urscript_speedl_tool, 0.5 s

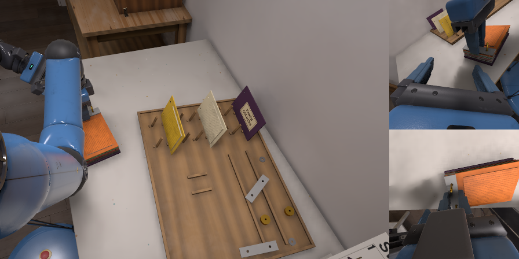R -265 703 534, 0 100 -1, 53 -1 -85, 23. L -324 677 624, 91 37 -18, -36 49 -79, 94. Base. Camera 758, 9 81 58, 99 -11 0

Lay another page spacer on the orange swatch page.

speedl(in_tool([0.000, 0.000, 0.000, 0.00, 0.01, 0.00]), a=5) # right
rq_move(152) # right
speedl(in_tool([0.000, 0.000, 0.000, 0.00, 0.00, 0.00]), a=5) # left
rq_move(0) # left
set_base([0.000, 0.000, 0.000])
